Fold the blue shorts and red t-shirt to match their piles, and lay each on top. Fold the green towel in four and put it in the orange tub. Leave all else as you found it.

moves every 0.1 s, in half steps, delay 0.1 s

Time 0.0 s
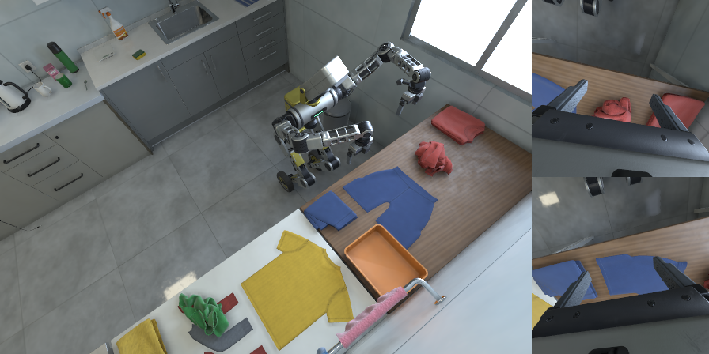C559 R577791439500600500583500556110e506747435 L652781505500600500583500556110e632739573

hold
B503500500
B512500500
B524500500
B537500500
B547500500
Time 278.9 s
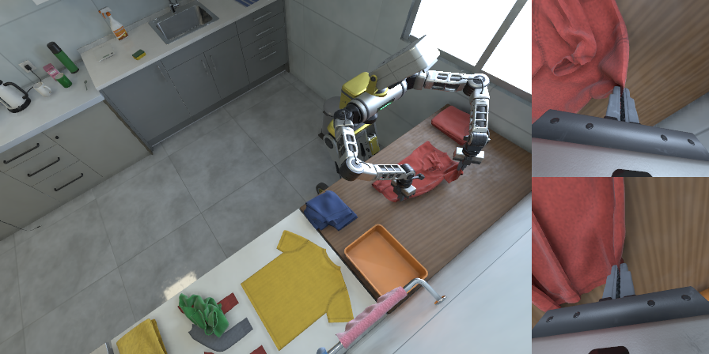C559 R630828392513597480544476414003e557747395 L707815424509599487589486457003e719745499

R496492510492498494500 L482488533496522493500
R493494510490498493500 L479490533496522493500
R493496510490498493500 L476490535497522492500
R494498508492498494500 L477492537497522492500
R494498508490500496500 L479494535497520492500
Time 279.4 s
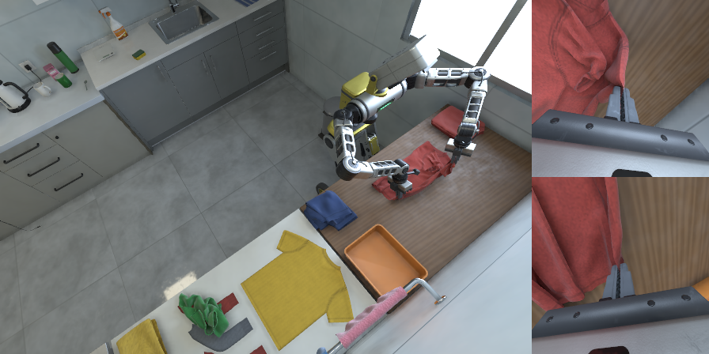C559 R629826395519594472545466417003e553747395 L701811434513597480577478440003e722742508

R494500508490500496500 L480496534497518492500
R496500510492498494500 L479496533497516492500
R493502510492498494500 L480500531496514493500e503492520
R494502508492500494500 L482504530497512494500
R494504508492500494500 L482510530497510494500
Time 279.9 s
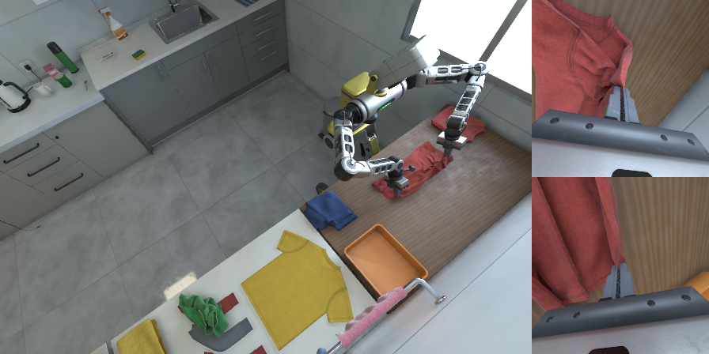C559 R627826397524590465543457421003e551748395 L696811443517595475565470430003e724741515

R494504508490498496500e500504500 L482514530497510494500
R494504508490498496500e503502500 L483516528497510494500
R496504510493500496500 L483518525497508494500
R496506510493500496500 L484522524499506496500
R496508507493500496500 L486522523499506496500
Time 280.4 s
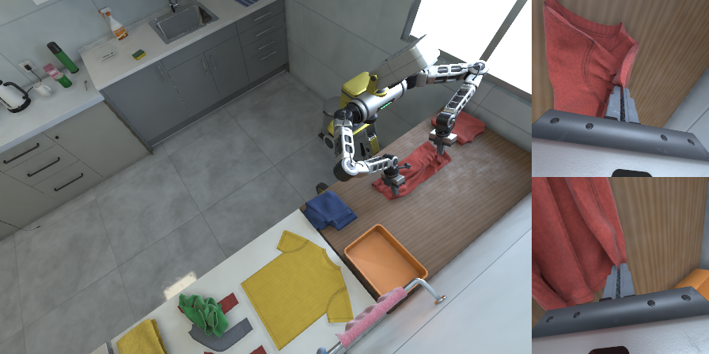C559 R626827400528586458542450424003e551749395 L691815450520593470557465426003e725742519

R496508507496500496500 L487524521499506496500
R494510508496500496500 L487528521497504497500
R494512508494500497500 L489530520497504497500
R496512507494500497500 L490532518
R497512506 L492530514500502497500
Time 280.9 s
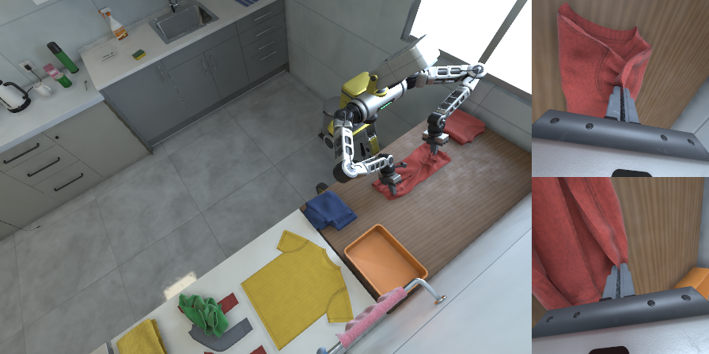C559 R624830402531583454540444427003e551752395 L688822456521592468552461424004e725747520

R499510504499500499500 L492522511499502499500
R500506503499500499500 L496512507499502499500
hold
hold
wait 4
L500500500500502500500
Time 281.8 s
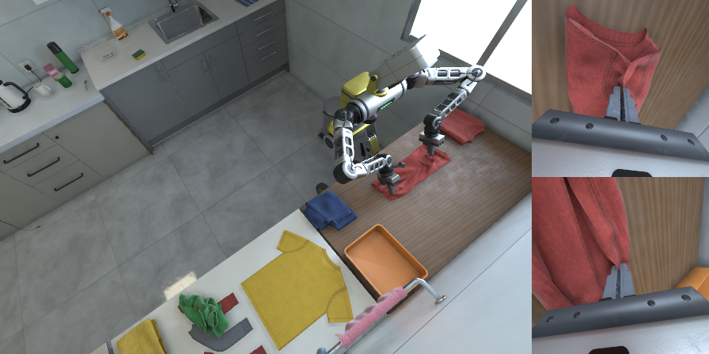C559 R624831403532582453539443428003e551754395 L686826458522592467551460424004e725750520

R500498497 L499498501500510500500
R501496496 L497496503503518500500
R503494494 L496492504504526501500
R504494493499502499500 L493492504506532503500e501482521
R504494493500502497500 L494492506506536503500e500480523
